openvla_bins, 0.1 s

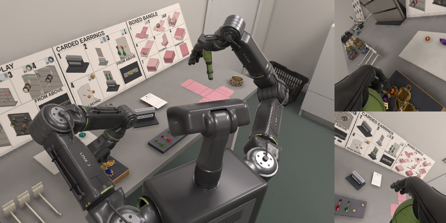R 121 -153 1270, -8 80 59, -53 -53 66, 96, tips 15 -12 123, 21 106 124, 4 106 125, -13 107 122, -28 104 102. L -252 192 1230, -8 80 59, 86 -25 45, 7, tips 18 -31 107, 18 -63 108, 7 -43 70, -10 -42 60, -22 -40 55. Base. Camera 1790, 8 -80 -59

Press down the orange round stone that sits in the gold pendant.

128 128 128 128 128 128 255 128 128 128 128 128 128 128 128 128 128 128 128 128 128 128 127 129 129 128 128 128 18 128 128 128 128 128 128 128 128 129 128 127 127 128 128 129 128 128 128
